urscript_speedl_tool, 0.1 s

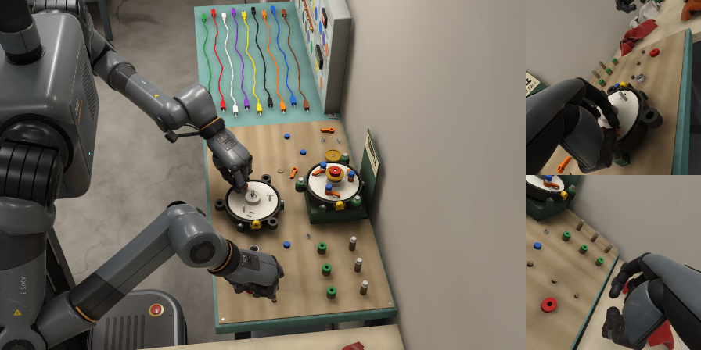R -4 1032 645, 0 100 0, 99 0 11, 4, tips 18 32 108, 25 61 109, 6 44 75, -13 40 66. L -56 1099 966, 15 98 -15, -72 21 66, 0, tips 15 -37 107, 25 -55 111, 6 -45 64, -14 -42 57. Base. Camera 1148, 1 74 67, 100 -1 0

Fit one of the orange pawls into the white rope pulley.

speedl(in_tool([0.000, 0.000, 0.000, 0.00, 0.00, 0.00]), a=5) # right
rq_move(245) # right
set_thumb([0.000, 0.000, 0.000]) # right
set_index([0.000, 0.000, 0.000]) # right
set_middle([0.000, 0.000, 0.000]) # right
set_ring([0.000, 0.000, 0.000]) # right
speedl(in_tool([0.000, 0.000, 0.000, 0.00, 0.00, 0.00]), a=5) # left
rq_move(255) # left
set_thumb([-0.002, 0.009, -0.002]) # left
set_index([0.000, -0.010, 0.000]) # left
set_middle([0.000, 0.000, 0.000]) # left
set_ring([0.000, 0.000, 0.000]) # left
set_base([0.000, 0.000, 0.00])
